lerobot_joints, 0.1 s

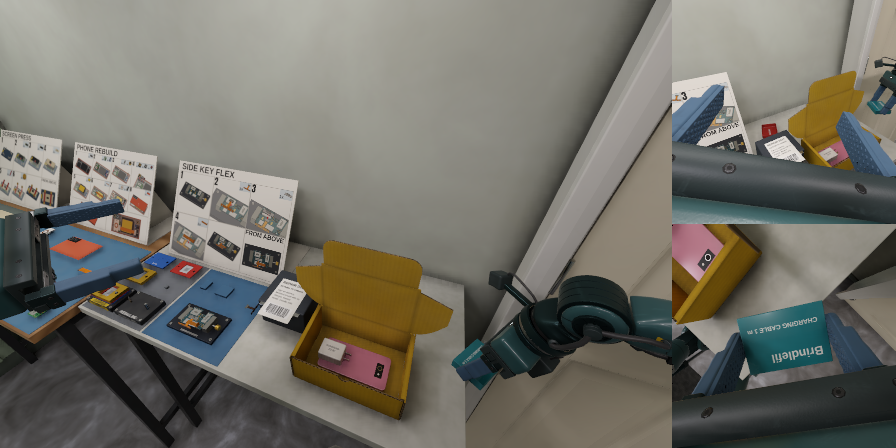R joints 76 77 -94 129 -106 58 20, 373 -250 114, 23 26 -94, 57 -82 -9, 76. L joints 14 21 40 127 96 -90 137, 399 280 364, 62 -78 -7, -77 -59 -25, 110. Torso joints 483. Base. Camera 117 0 570, 83 0 -56, 0 -100 0
{"right_j1.pos": 76.1, "right_j2.pos": 77.2, "right_j3.pos": -94.4, "right_j4.pos": 128.7, "right_j5.pos": -105.5, "right_j6.pos": 57.7, "right_j7.pos": 19.7, "right_grip.pos": 69, "left_j1.pos": 13.9, "left_j2.pos": 20.9, "left_j3.pos": 39.8, "left_j4.pos": 127.4, "left_j5.pos": 95.5, "left_j6.pos": -90.2, "left_j7.pos": 136.6, "left_grip.pos": 100, "t1.pos": 483.1, "forward.pos": 0.0, "left.pos": 0.0, "turn_left.pos": 0.0}

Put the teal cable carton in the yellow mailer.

{"right_j1.pos": 78.9, "right_j2.pos": 72.4, "right_j3.pos": -97.3, "right_j4.pos": 133.2, "right_j5.pos": -108.2, "right_j6.pos": 58.2, "right_j7.pos": 20.2, "right_grip.pos": 58, "left_j1.pos": 14.1, "left_j2.pos": 21.1, "left_j3.pos": 39.7, "left_j4.pos": 127.3, "left_j5.pos": 95.5, "left_j6.pos": -90.2, "left_j7.pos": 136.8, "left_grip.pos": 100, "t1.pos": 482.2, "forward.pos": 0.0, "left.pos": -0.1, "turn_left.pos": 0.0}
